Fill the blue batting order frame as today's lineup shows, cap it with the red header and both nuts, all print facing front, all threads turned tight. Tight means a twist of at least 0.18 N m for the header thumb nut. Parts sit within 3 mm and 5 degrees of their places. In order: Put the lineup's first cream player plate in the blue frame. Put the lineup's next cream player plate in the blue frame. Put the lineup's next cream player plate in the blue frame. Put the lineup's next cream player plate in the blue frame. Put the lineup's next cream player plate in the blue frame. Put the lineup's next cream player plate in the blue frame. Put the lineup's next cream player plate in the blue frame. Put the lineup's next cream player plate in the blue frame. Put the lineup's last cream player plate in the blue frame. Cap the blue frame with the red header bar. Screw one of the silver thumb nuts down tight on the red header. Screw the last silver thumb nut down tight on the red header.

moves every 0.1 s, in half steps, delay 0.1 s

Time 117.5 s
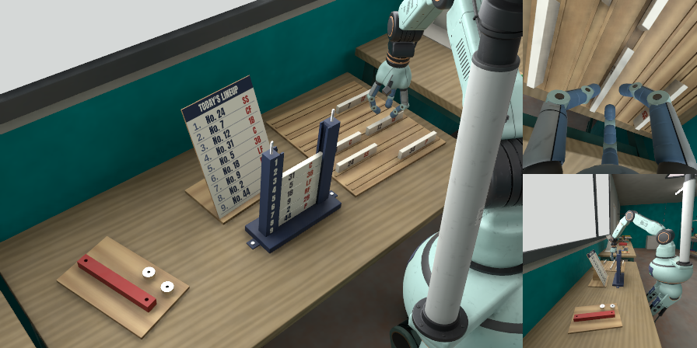C543 R593741575500600500439500579032t500475647i521512647m479512646e596618511

R500500500
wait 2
R500510500
R500520500
R498532501498500501500
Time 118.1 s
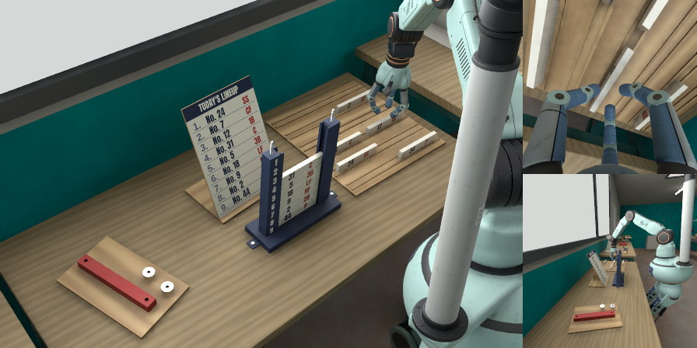C543 R593741575500600501439500579032t500475647i521512647m479512646e596619512

R498538501
R501534502
R500524500
R500512500
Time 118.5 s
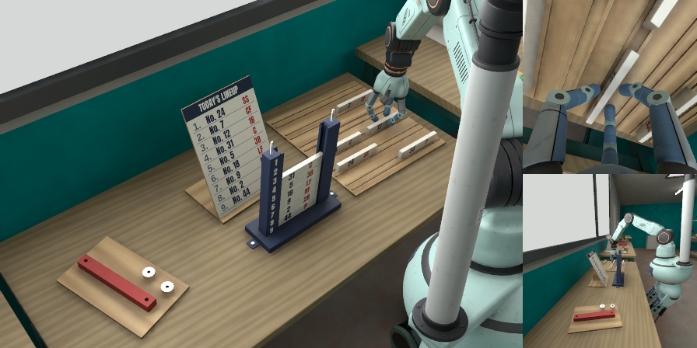C543 R593749575500600499439500579032t500475647i521512647m479512646e595624514

R500504500
hold
Rt500506500i496497500m505497500
Rt500511500m509495500
Rt500507500i496497500m504497500
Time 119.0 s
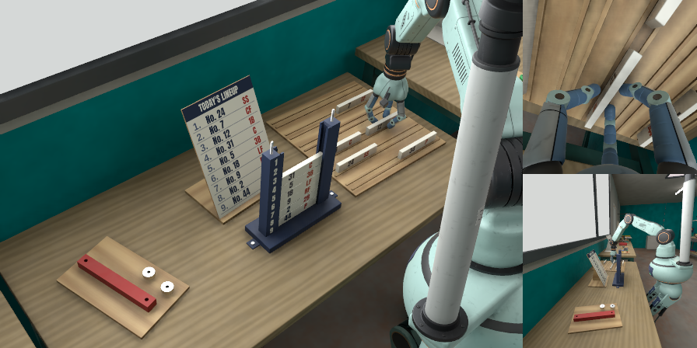C543 R593750575500600500439500579031t500476647i520512647m480512647e595625515

Rt500505500i495497500m504497500
Rt500500499i495498500m503498500
Rt500502499i498499499m502499499
Rt500507497i494496496m507495496
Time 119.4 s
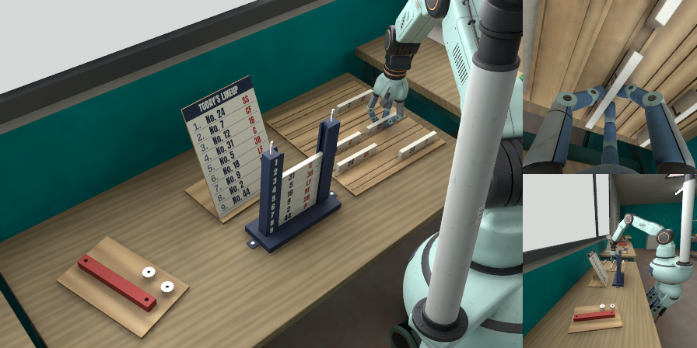C543 R593750575500600500439500579019t500483647i515509647m485509647e595625515

Rt500512495i490493493m512492492
Rt500514493i487491492m515490491
Rm512491493
Rt500514493i493492495m507491495
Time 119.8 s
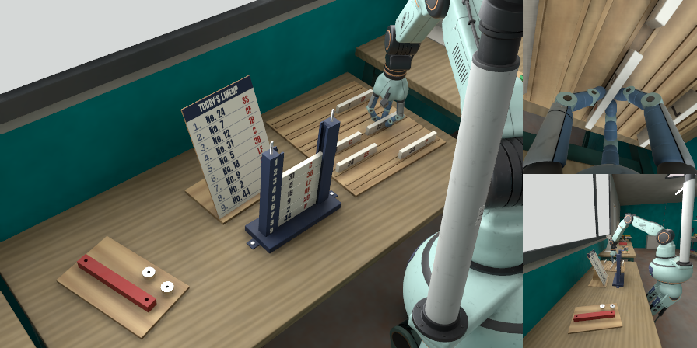C543 R593750575500600500439500579010t500484646i510507644m492507644e595625515

Ri495492496m504491496
Ri496492496
R500498500
R500486500i497491496m503490496
R498470499
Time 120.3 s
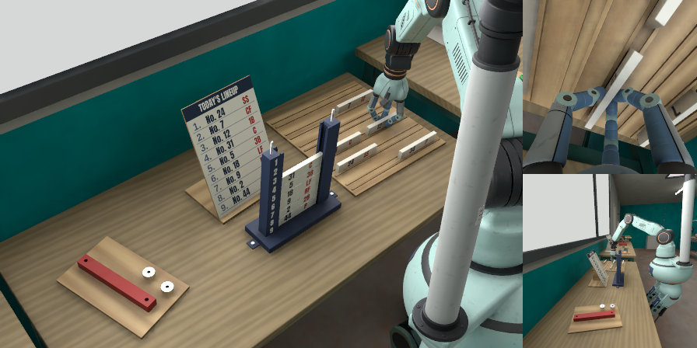C543 R593750575500600500439500579008t500484646i508507643m493507643e595625515

R491444490
R482426478i498490497m502489497
R463422456
R446430440500498500500
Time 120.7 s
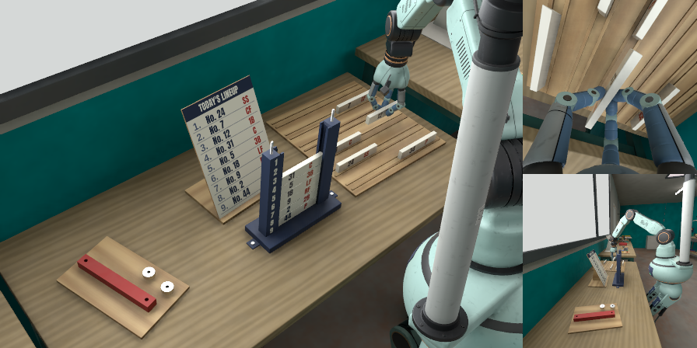C543 R590737571500600500439500579008t500484646i509507643m493507644e595616510

R440432431t500515492i498490497m501489496
R439434429
R439436429
R437436428i500490497m500489497
